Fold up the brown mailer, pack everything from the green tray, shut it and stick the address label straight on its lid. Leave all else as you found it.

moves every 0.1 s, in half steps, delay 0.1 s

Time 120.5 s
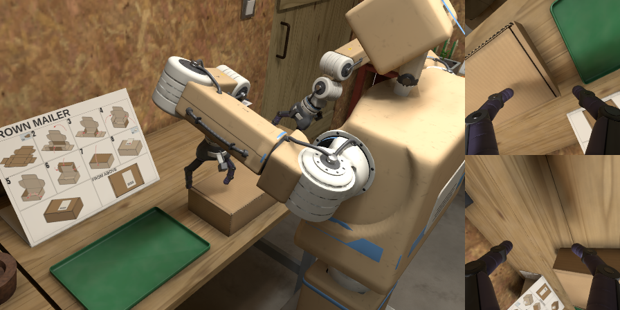C532 R549672552451584521535542416089t500446646i500552647e625586562 L493671481491598516404496471089t500553646i500448647e481580425

R505512618543476518500 L431496498521556498500
R503512622543474518500 L430496500523556499500
R503514624545474519500 L430496500523556499500e477514450
R503512624545474519500e520550492 L431498501521556498500e485514465
R505512623545474519500e495550497 L451496500516540499500e493510485
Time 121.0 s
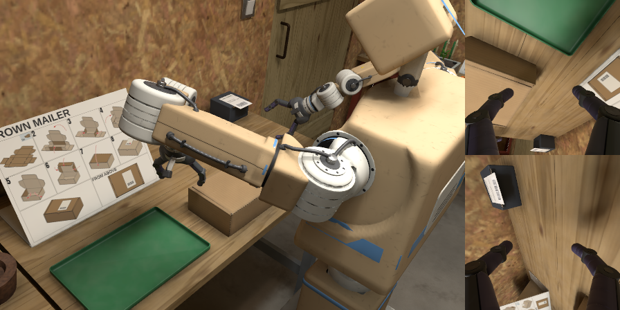C532 R548677586432564536543575449089t500446646i500552647e644600562 L474670482507593535403498524089t500553646i500448647e471583406

R506512621543476518500 Le498506496
R503506583531482515500 L498496499
R503500531514492508500 L502498497502500501500
L501498496
hold
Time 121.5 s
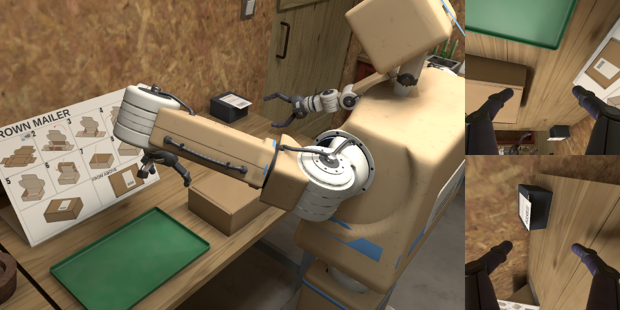C532 R548679611418543538539590481089t500446646i500552647e641610561 L468670483514591540409496540089t500553646i500448647e470584403

hold
hold
R500496497 L503498500
L506498499
L504498498
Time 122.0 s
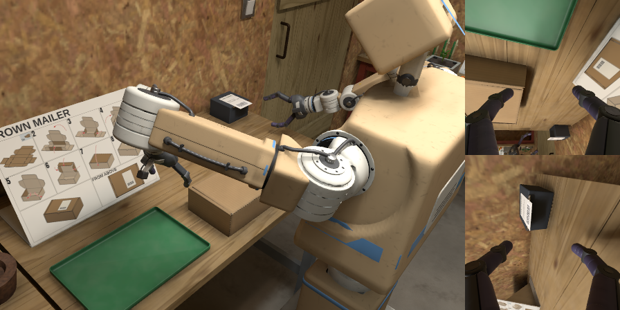C532 R548679611418543539538590481089t500446646i500552647e640610561 L468670483514590540409496540089t500553646i500448647e470584403

hold
hold
B501500500
B507500500
B517500500
B525500501
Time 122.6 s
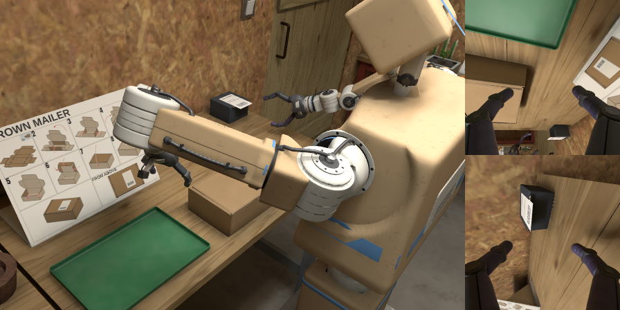C532 R547679611418542539538591481089t500446646i500552647e639610562 L468670483514590540409496540089t500553646i500448647e469584404

B530500501
B531500501
L503496495 B529500501
B521500500
B512500500
